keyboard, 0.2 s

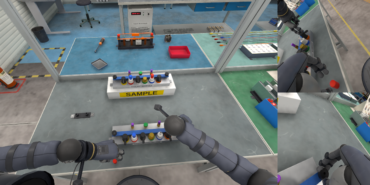R 200 628 274, -1 100 0, 79 0 61, 8, tips 0 37 121, 25 54 123, 5 66 126, -10 43 56, -22 42 51. L -113 635 127, 4 100 1, -97 4 -25, 29, tips 15 -25 125, 23 -69 125, 7 -69 125, -10 -40 66, -21 -39 59. Base. Camera 694, 0 78 63, 100 0 0

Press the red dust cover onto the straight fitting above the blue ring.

R> x8 thumb 2 -1 1 L> f1 x1
